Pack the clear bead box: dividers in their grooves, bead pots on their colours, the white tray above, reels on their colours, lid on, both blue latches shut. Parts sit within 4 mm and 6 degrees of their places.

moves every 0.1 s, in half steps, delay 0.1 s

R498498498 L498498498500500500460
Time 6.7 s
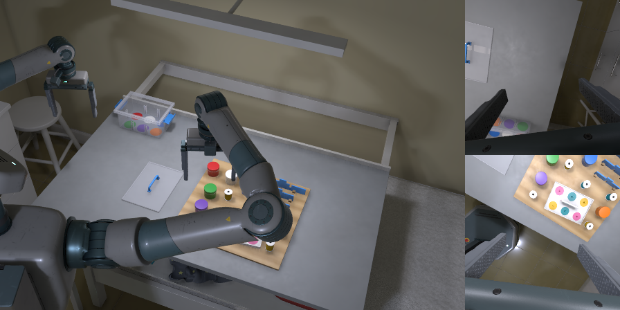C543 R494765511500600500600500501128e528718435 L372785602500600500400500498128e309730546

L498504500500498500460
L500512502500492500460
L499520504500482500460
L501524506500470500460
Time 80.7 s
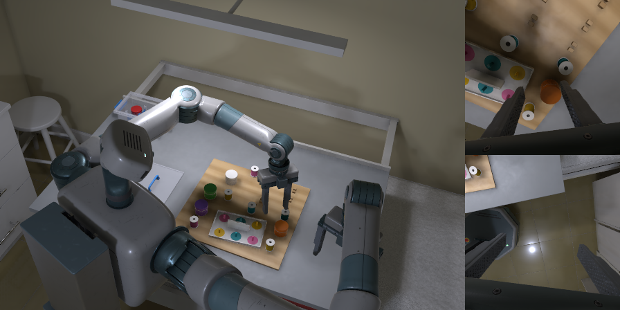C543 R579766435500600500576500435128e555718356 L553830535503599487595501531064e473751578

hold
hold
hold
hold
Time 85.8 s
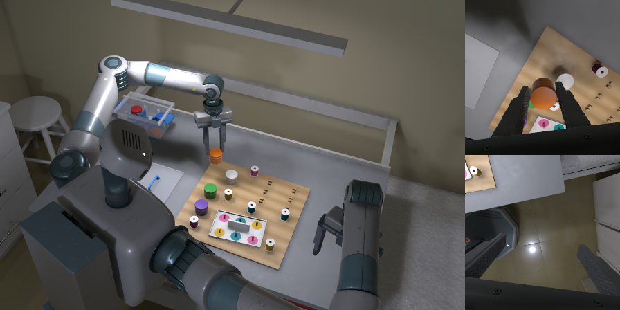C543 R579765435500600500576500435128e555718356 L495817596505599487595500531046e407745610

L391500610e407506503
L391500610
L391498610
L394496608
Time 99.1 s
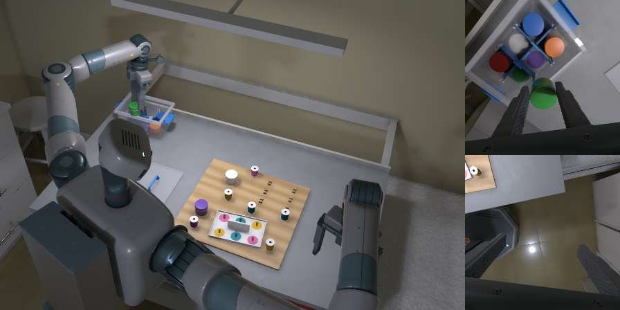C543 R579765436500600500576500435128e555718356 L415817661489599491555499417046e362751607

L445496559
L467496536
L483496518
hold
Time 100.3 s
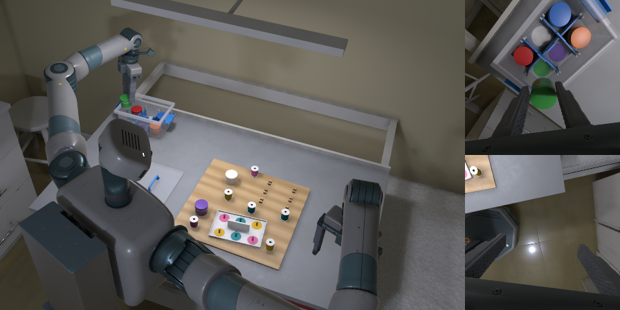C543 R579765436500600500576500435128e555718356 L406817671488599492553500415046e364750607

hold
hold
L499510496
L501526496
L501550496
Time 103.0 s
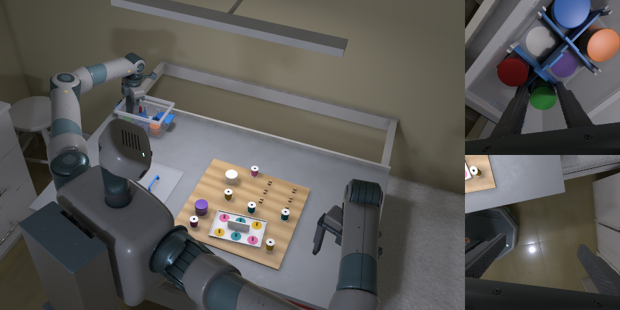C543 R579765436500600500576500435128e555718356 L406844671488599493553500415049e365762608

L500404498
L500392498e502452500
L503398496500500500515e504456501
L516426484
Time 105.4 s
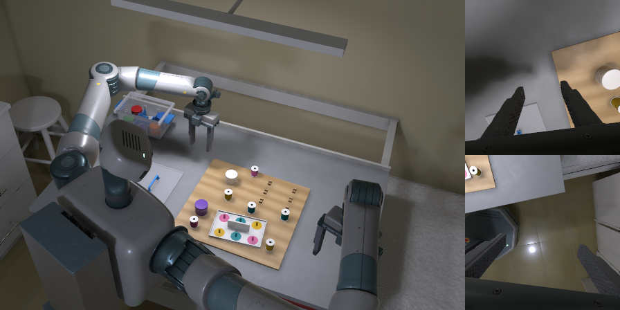C543 R579765435500600500576500435128e555718356 L486828610498600497588500452064e402752612

L614510409505478497500e622500477
L605508416503484496500
L591506426502488498500
L568504445
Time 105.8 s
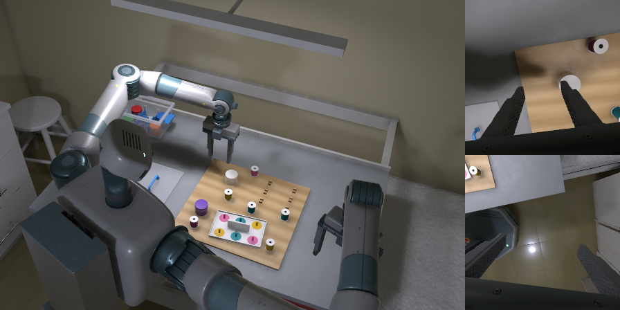C543 R579766435500600500576500435128e555718356 L504830596499600500593500462064e421752609

L546502460500496498500
L525502477
L510500489
hold
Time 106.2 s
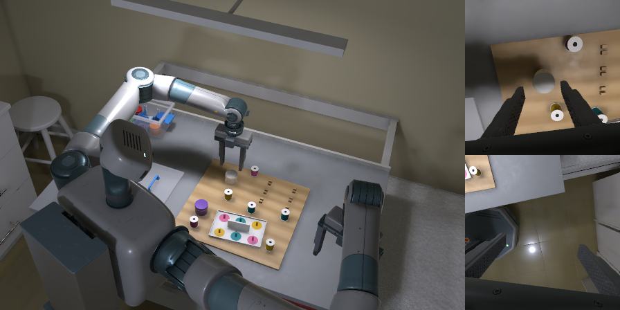C543 R579766435500600500576500435128e555718356 L514831589500600500594500465064e431752606

hold
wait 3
L494498501
hold
hold
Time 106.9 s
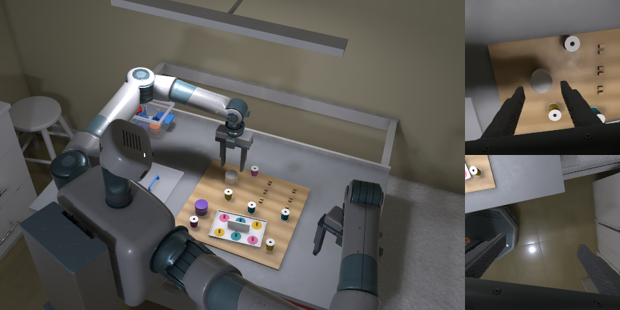C543 R579765435500600500576500435128e555718356 L514831588500600500594500465064e431752606

hold
hold
L498512502
L498528502
L498550502
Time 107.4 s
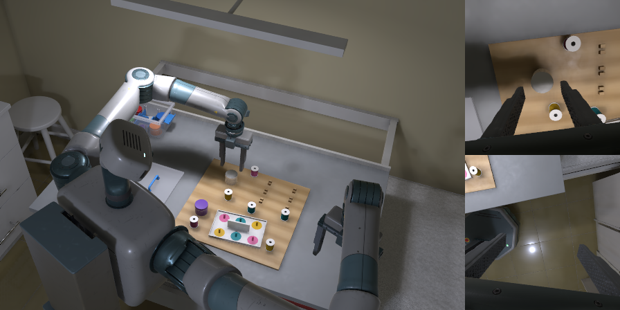C543 R579765435500600500576500435128e555718356 L514831588500600500594500465064e431752606

L498562502
L496556501
L496542499
L496524499
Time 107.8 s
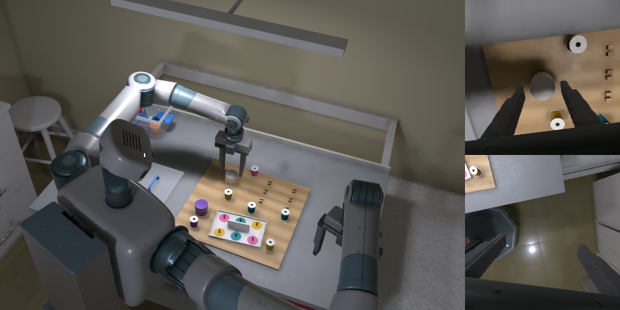C543 R579765435500600500576500435128e555718356 L514840589500600500594500465064e431757606

hold
hold
L498500500500500500493
hold
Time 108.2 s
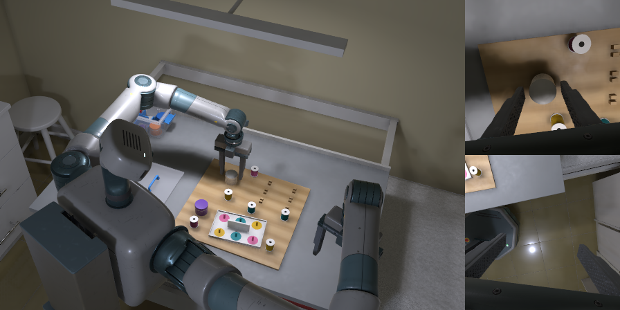C543 R579765435500600500576500435128e555718356 L514843589500600500594500465064e431759606

hold
hold
L496498499500500500488
hold
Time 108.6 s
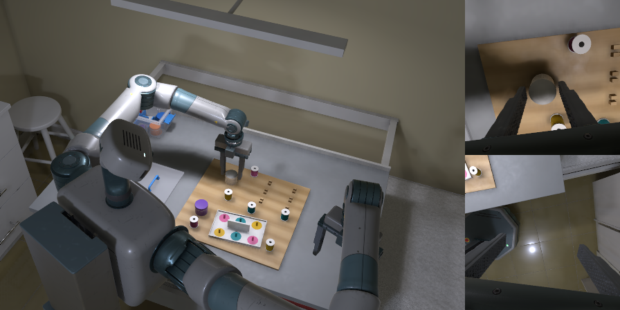C543 R579765435500600500576500435128e555718356 L514843589500600500594500465047e431759606

L498496500
L498484500
L496466501
L489436508
L477410521
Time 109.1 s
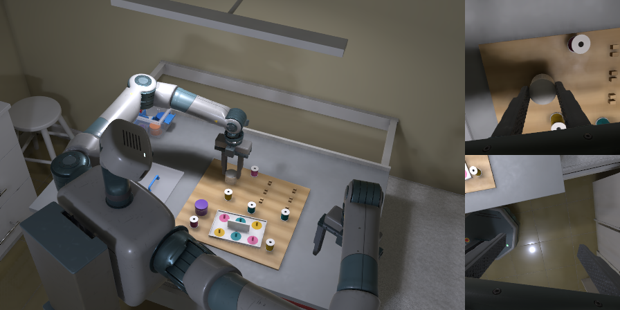C543 R579765435500600500576500435128e555718356 L514841589500600500594500465047e431758606

L458400540
L437404560
L418422579e412458520
L408438592e404466519
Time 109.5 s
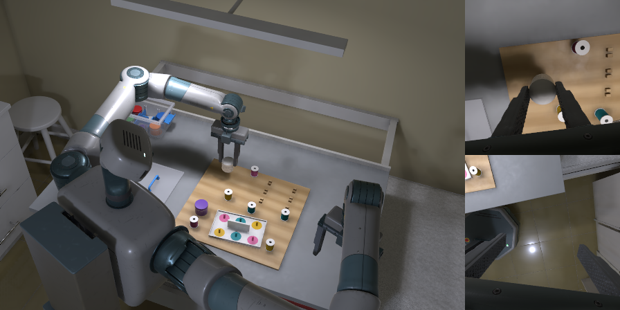C543 R579765435500600500576500435128e555718356 L509827594500600500594500465047e425751608

L401454599
L397466600
L397476602
L394482604
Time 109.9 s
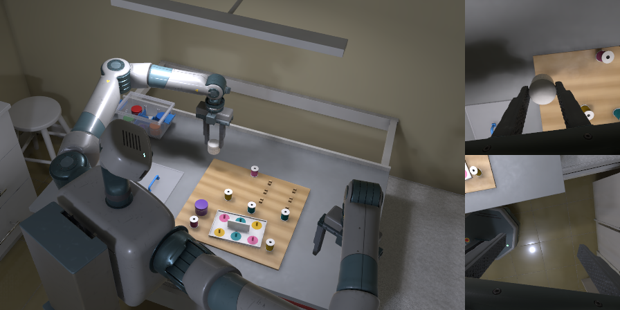C543 R579765435500600500576500435128e555718356 L494819609500600500594500465047e409747610

L394488604
L394494604
L392496604e419504499
L392498604e428506498
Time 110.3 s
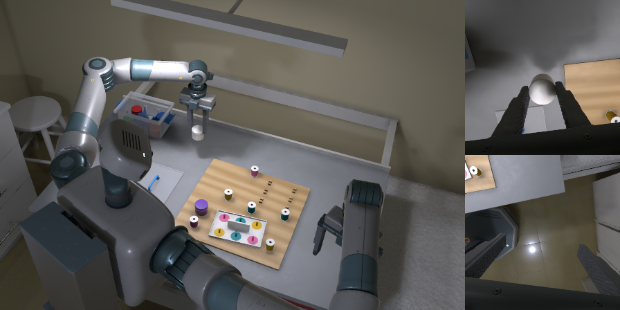C543 R579765435500600500576500435128e555718356 L478817625500600500594499465047e393748611

L392498604e430502494
L394498604502498500500
L394500604
L394498604
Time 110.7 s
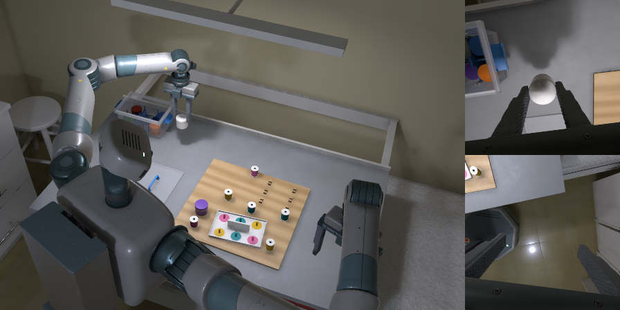C543 R579765435500600500576500435128e555718356 L461817642500600500594499465047e382748611

L394498604
L394498604
L394498604
L397498602
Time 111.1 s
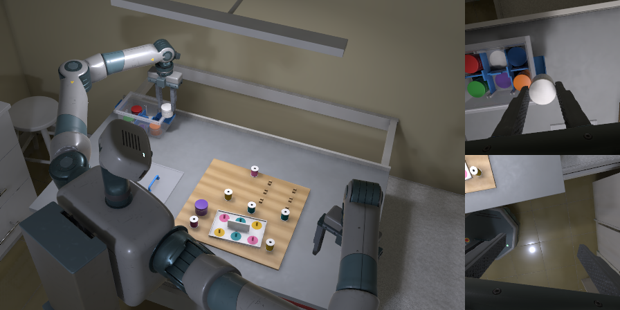C543 R579765435500600500576500435128e555718356 L445817658500600500594499466047e375750610

L404498593
L418498581
L437498560
L458496540
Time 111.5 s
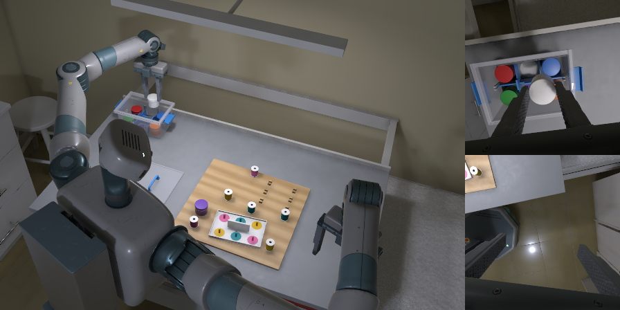C543 R579765436500600500576500435128e555718356 L430817674500600499594499466047e373751610

L475496523
hold
hold
L498498500
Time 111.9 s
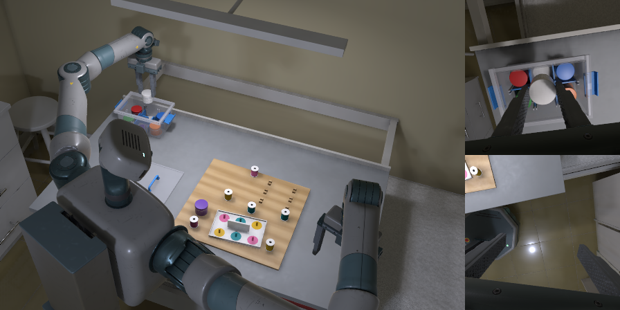C543 R579765436500600500576500435128e555718356 L424817679500600500594500466047e374751610

hold
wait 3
L503498496
hold
hold
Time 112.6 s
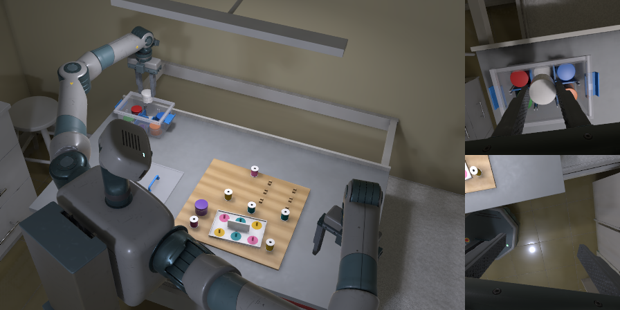C543 R579765435500600500576500435128e555718356 L424817679500600500594500466047e374751610

hold
hold
L496510499
L496524499
L496550501e509516505
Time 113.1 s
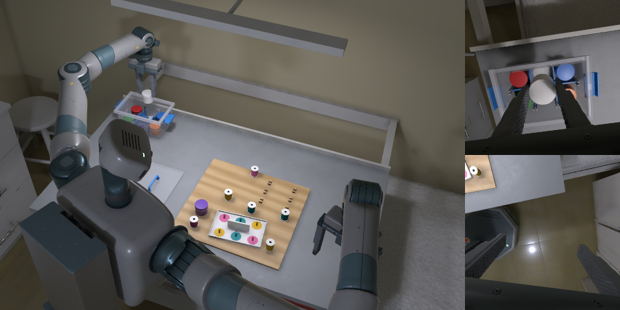C543 R579765435500600500576500435128e555718356 L424818679500600500594500466047e374752610

L496570499
L498582500
L498586498
L498578498
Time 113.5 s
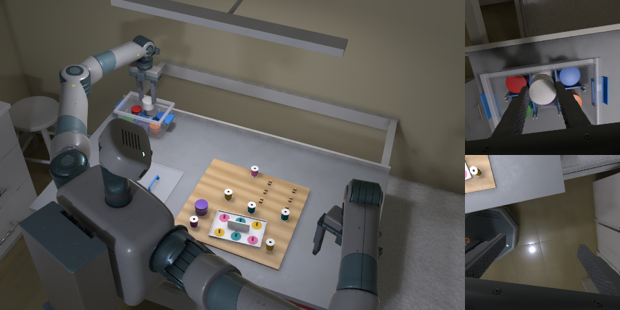C543 R579765436500600500576500435128e555718356 L424829680500600500594500466047e374755610

L498566498
L498554498
L498544498
L498536498
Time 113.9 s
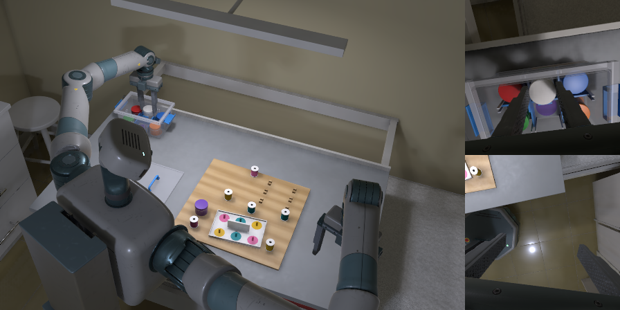C543 R579765436500600500576500435128e555718356 L424840680500600500594500466047e375760610

L500526498
hold
L498506498
hold
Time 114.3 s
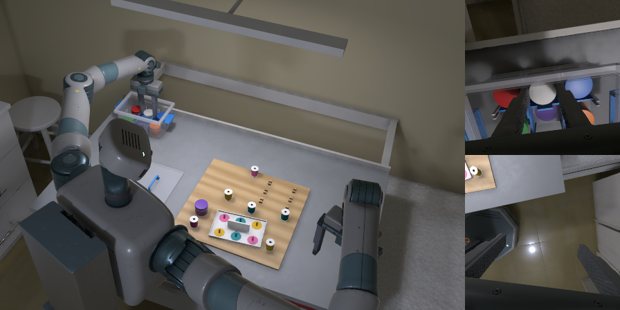C543 R579765436500600500576500435128e555718356 L424844679500600500594500466047e376763610

hold
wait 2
L498500498500500500503
hold
L498498498
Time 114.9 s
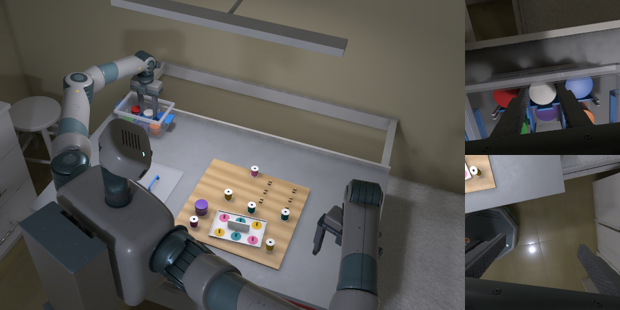C543 R579765435500600500576500435128e555718356 L424844679500600500594500466050e375763610

L500484500
L500464498
L503432494
L505406482
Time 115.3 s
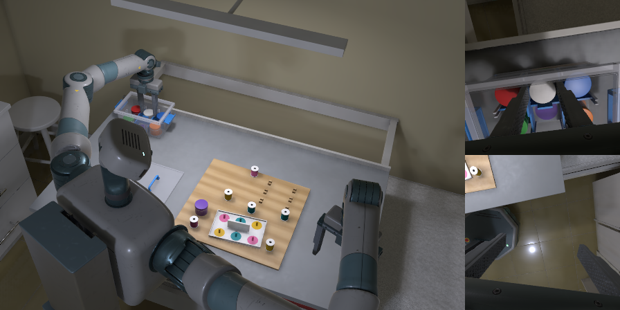C543 R579765436500600500576500435128e555718356 L424841680500600500594500466050e375762610

L518398456
L530406428498500500514
L547430398
L556454377e461474488
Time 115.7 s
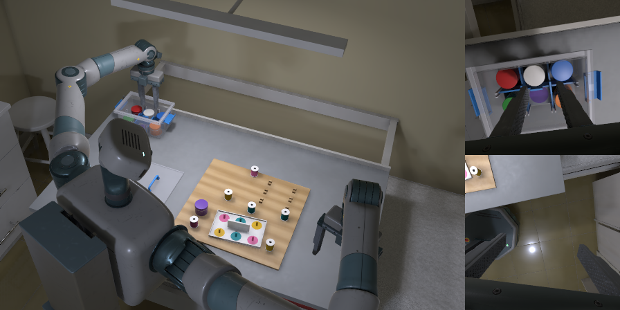C543 R579765435500600500576500435128e555718356 L428827673500600500594500466063e371756609

L562478363e471482492
L563494357
L565504358
L565508358
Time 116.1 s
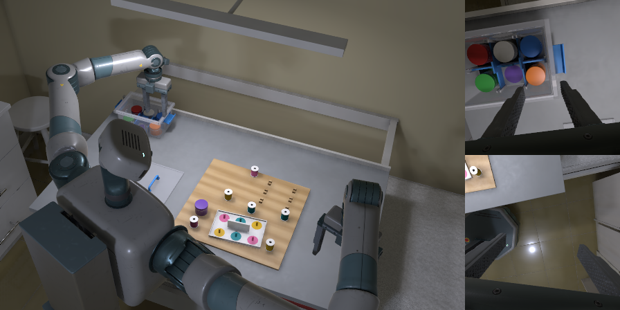C543 R579765435500600500576500435128e555718356 L437823652500600501594500466064e365752608

L567508356
L567510356
L567510356e535496509
L565512356498502500500e545492510
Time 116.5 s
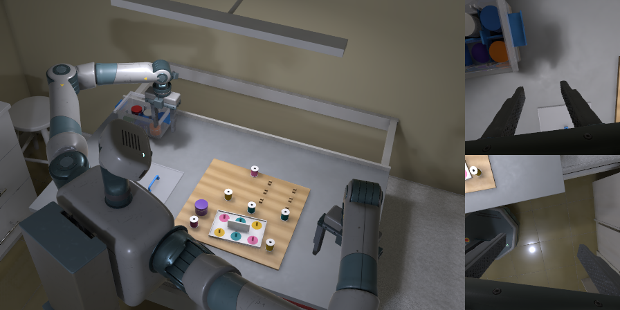C543 R579765435500600500576500435128e555718356 L448824631500600501594500466064e365752608

L565512356
L565510356
L565510358
L565510358
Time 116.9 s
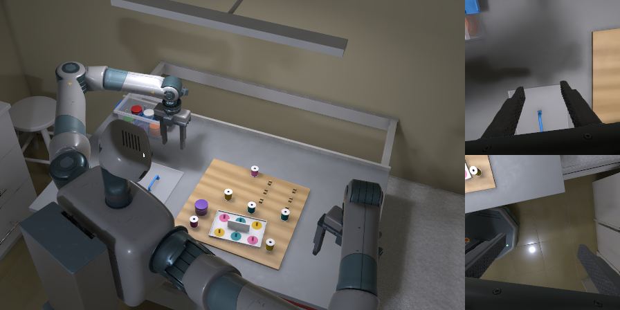C543 R579765435500600500576500435128e555718356 L459826608500600501594500465064e372751609

L565510358
L565510358e606494509
L562510359
L562510359
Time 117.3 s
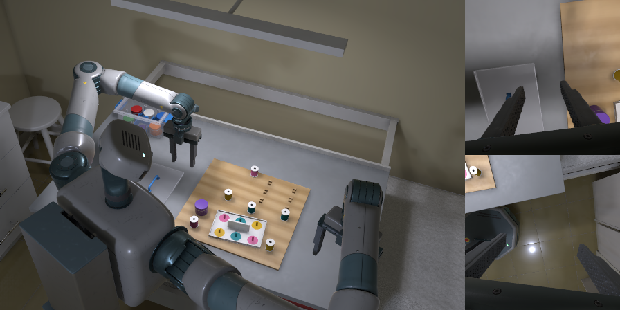C543 R579765435500600500576500435128e555718356 L469828586500600500594500465064e386751611

L562508359
L562508361
L559508371
L551508386e618502478
